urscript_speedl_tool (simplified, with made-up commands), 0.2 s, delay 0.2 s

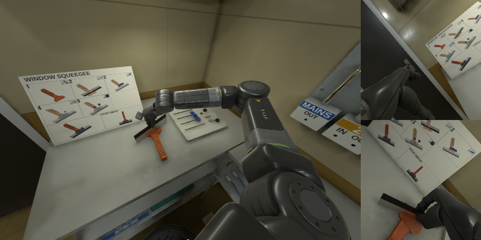R -116 452 449, 3 100 2, -71 1 71, 0, tips 15 39 124, 23 50 125, 6 53 124, -10 41 62, -21 39 56. L -507 340 114, -29 85 44, 47 53 -71, 96, tips 15 12 123, 21 -106 124, 4 -106 125, -13 -107 122, -28 -104 102. Base. Head -39 36. Camera 1300, 5 67 74, 100 -8 0

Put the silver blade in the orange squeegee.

right: speedl(in_tool([-0.004, -0.004, -0.047, -0.01, 0.05, -0.04]), a=5)
right: rq_move(255)
right: set_thumb([0.000, 0.000, 0.000])
right: set_index([0.000, 0.000, 0.000])
right: set_middle([0.000, 0.000, 0.000])
right: set_ring([0.000, 0.000, 0.000])
right: set_little([-0.001, 0.000, -0.007])
left: speedl(in_tool([0.000, 0.000, 0.000, 0.00, 0.00, 0.00]), a=5)
left: rq_move(0)
left: set_thumb([0.000, 0.000, 0.000])
left: set_index([0.000, 0.000, 0.000])
left: set_middle([0.000, 0.000, 0.000])
left: set_ring([0.000, 0.000, 0.000])
left: set_little([0.000, 0.000, 0.000])
set_base([0.000, 0.000, 0.00])
set_head([0.00, 0.00])
